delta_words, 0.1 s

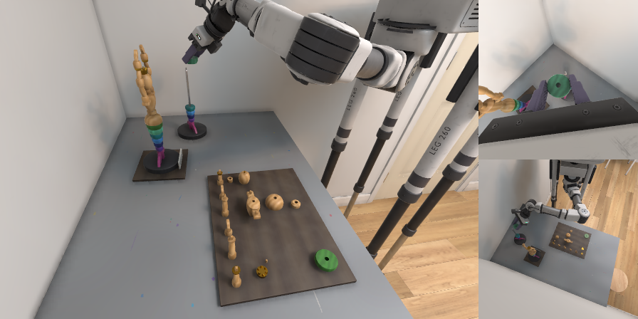R -151 189 799, -63 70 33, 45 -1 89, 42. Base. Camera 495, 2 60 80, 100 -3 0

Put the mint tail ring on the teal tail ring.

R left 17 down 2 away 22 close 7 B500500500
